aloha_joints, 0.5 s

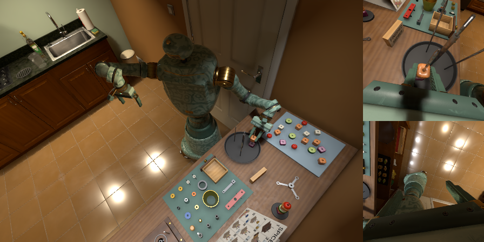R joints 136 53 -93 114 -106 134 -166, 365 -240 1240, 0 0 -100, 0 -100 0, 110. L joints -18 18 63 129 119 -122 -3, 273 455 961, 63 -31 -71, -43 -90 0, 30. Torso joints 345. Base. Camera 885 408 1980, -50 -34 -80, -33 93 -19
[-0.318, 0.308, 1.107, 2.255, 2.078, -2.133, -0.058, 0.28, 2.369, 0.933, -1.631, 1.981, -1.854, 2.342, -2.890, 1.00, 0.345, 0.000, 0.000, 0.000]

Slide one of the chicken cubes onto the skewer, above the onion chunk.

[-0.256, 0.188, 1.086, 2.179, 1.967, -2.146, -0.214, 0.41, 2.371, 0.933, -1.632, 1.981, -1.854, 2.343, -2.892, 1.00, 0.345, 0.000, 0.000, 0.000]
